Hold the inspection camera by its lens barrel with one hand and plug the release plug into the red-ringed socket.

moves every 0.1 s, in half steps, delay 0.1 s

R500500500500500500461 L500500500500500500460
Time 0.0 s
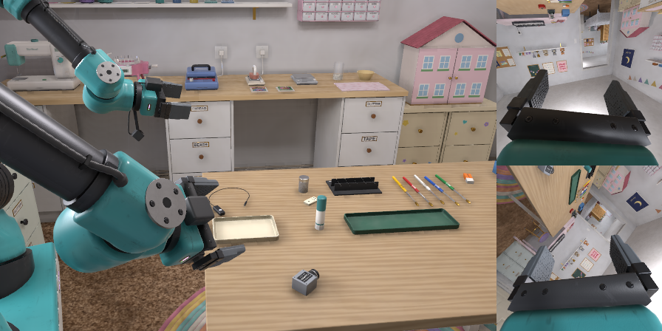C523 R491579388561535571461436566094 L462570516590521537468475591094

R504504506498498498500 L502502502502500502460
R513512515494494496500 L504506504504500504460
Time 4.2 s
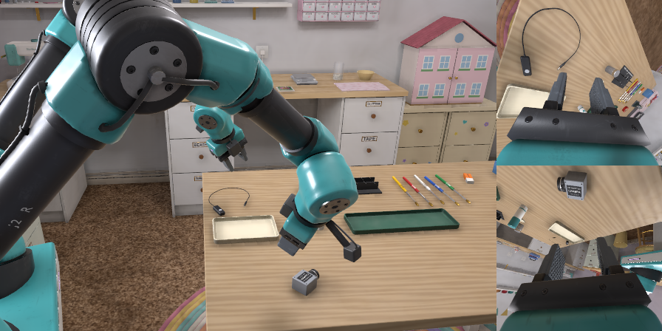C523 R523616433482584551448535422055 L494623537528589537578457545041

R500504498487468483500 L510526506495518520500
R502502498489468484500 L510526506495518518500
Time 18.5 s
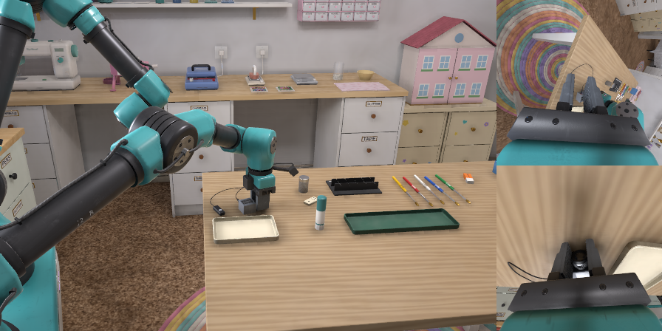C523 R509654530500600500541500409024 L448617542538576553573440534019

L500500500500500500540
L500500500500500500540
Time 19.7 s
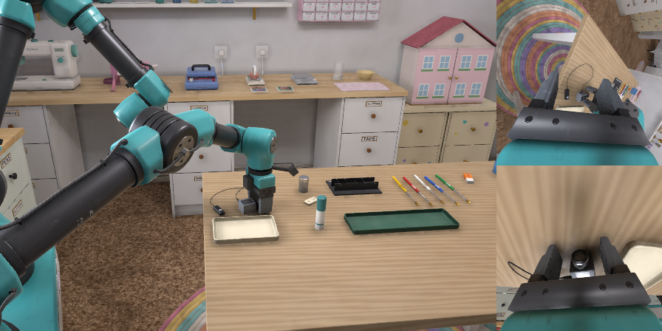C523 R509653530500600500541500409064 L448617542538576553573440534064

R498448490
R493430480500498500500
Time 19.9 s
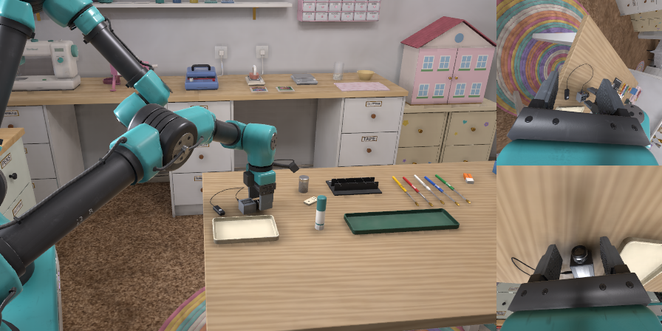C523 R509650530500600500541500409064 L448617542538576553573440534064

R489422468
R486418459498496500500
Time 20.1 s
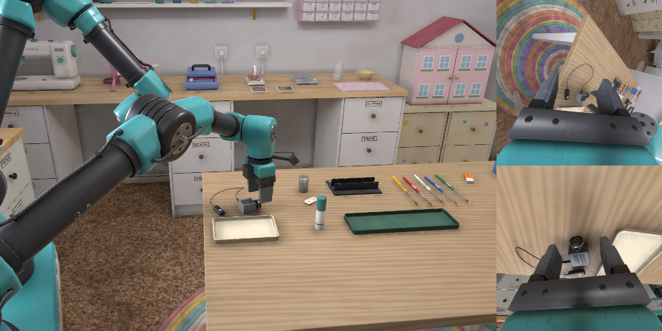C523 R509642528500600500542500409064 L448617542538576553573440534064

R484420455
R484428457500498500500
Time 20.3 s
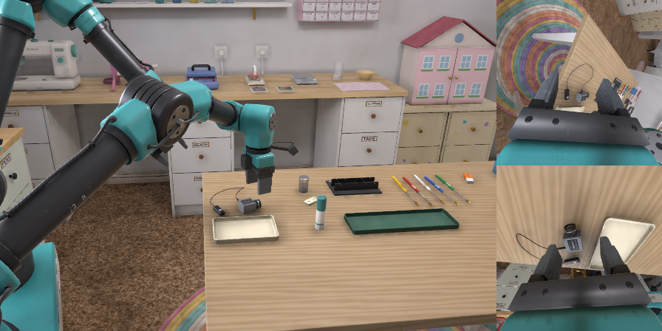C523 R507633523500600500543499410064 L448617542538576553573440534064

R484440461500498500500
R487456469498498502500
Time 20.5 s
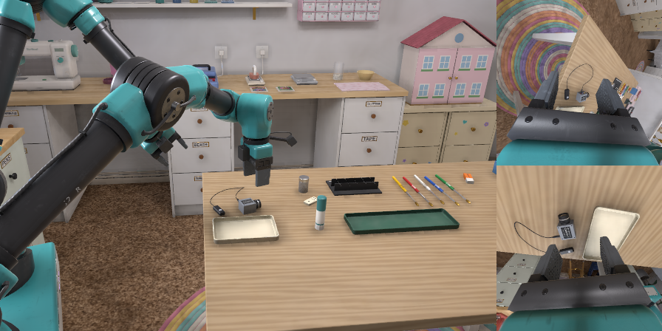C523 R505625518501600500544500410064 L448617542538576553573440534064

R491470480
R495484488
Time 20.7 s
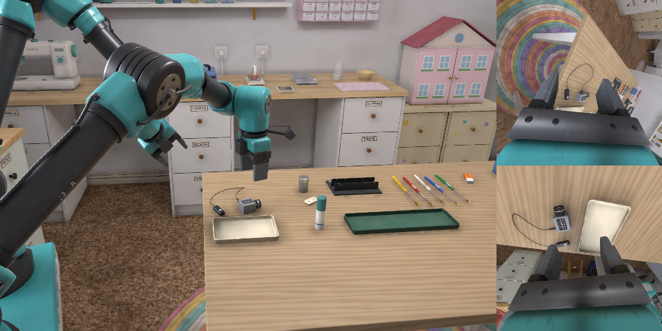C523 R504620515500600499545499410064 L448617542538576553573440534064

hold
hold
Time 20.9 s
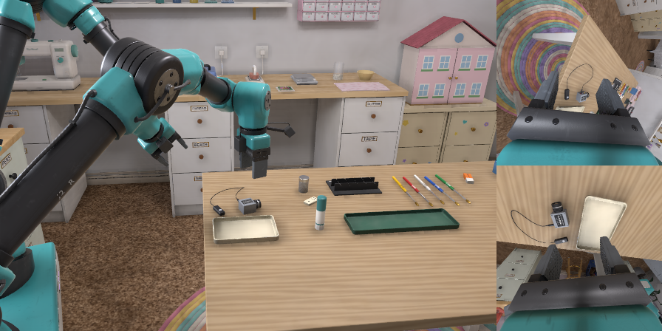C523 R503618513500600499545499411064 L448617542538576553573440534064

R500500500
hold
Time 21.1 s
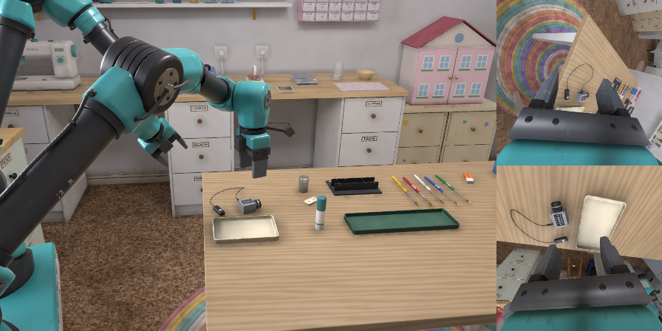C523 R503618513500600499545499410064 L448617542538576553573440534064

hold
hold
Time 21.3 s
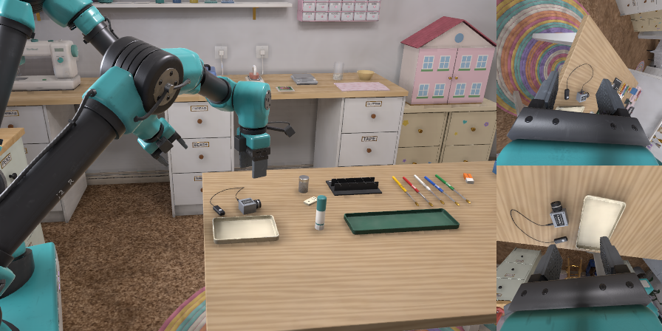C523 R503618513500600499545499410064 L448617542538576553573440534064

hold
hold
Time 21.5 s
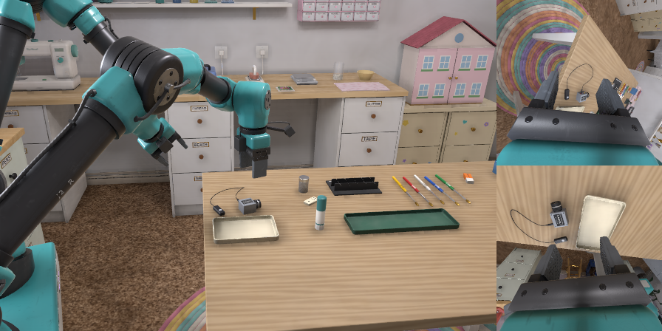C523 R503618513500600499545499410064 L448617542538576553573440534064

hold
hold
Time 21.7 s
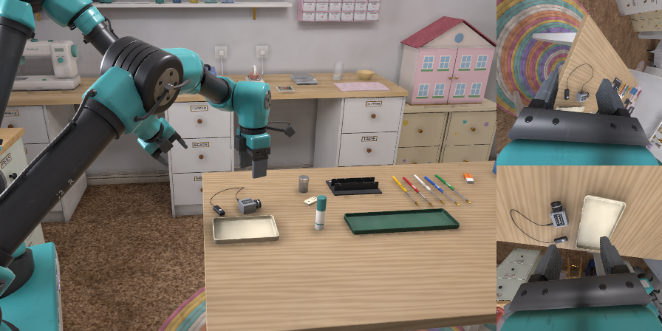C523 R503618513500600499545499410064 L448617542538576553573440534064

done
